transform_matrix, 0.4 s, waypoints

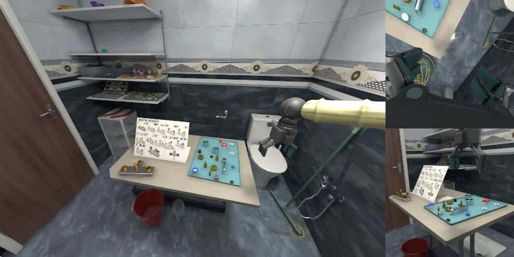R 613 -399 281, 1 0 -100, 0 -100 0, 112. Base. Camera 135 -2 703, 86 0 -51, 0 -100 0
matrix: 1.000 0.000 0.005 0.613 0.000 -1.000 0.003 -0.399 0.005 -0.003 -1.000 0.281; gripper: 0.112
base: 0.000 0.000 0.000

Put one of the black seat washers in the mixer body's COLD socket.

matrix: 1.000 0.000 0.000 0.618 0.000 -1.000 0.000 -0.398 0.000 0.000 -1.000 0.279
base: 0.052 0.004 0.171
